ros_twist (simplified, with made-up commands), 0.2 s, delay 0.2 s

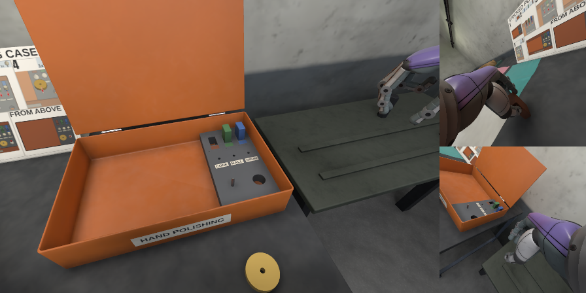R 415 -403 242, 0 0 -100, 88 48 0, 31, tips 15 24 125, 23 70 126, 6 69 125, -10 40 66. L 427 446 68, 17 24 -95, -57 -77 -30, 30, tips 15 -23 124, 24 -68 126, 5 -69 125, -10 -40 60. Base. Head -12 44. Camera 180 -17 452, 70 -15 -69, -21 -98 0

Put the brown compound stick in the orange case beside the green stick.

right_twist: {linear: {x: 0.000, y: 0.000, z: 0.000}, angular: {x: 0.00, y: 0.00, z: 0.00}}
right_gripper: {position: 0.031}
right_thumb: {thumb_x: 0.000, thumb_y: 0.000, thumb_z: 0.000}
right_index: {index_x: 0.000, index_y: 0.000, index_z: 0.000}
right_middle: {middle_x: 0.000, middle_y: 0.000, middle_z: 0.000}
right_ring: {ring_x: 0.000, ring_y: 0.000, ring_z: 0.000}
left_twist: {linear: {x: 0.002, y: -0.003, z: 0.126}, angular: {x: 0.00, y: 0.00, z: 0.00}}
left_gripper: {position: 0.016}
left_thumb: {thumb_x: 0.000, thumb_y: 0.000, thumb_z: 0.000}
left_index: {index_x: 0.000, index_y: 0.000, index_z: 0.000}
left_middle: {middle_x: -0.001, middle_y: -0.006, middle_z: 0.004}
left_ring: {ring_x: 0.000, ring_y: -0.003, ring_z: -0.006}
cmd_vel: {linear: {x: 0.000, y: 0.000}, angular: {z: 0.00}}
head: {pan: 0.00, tilt: 0.00}
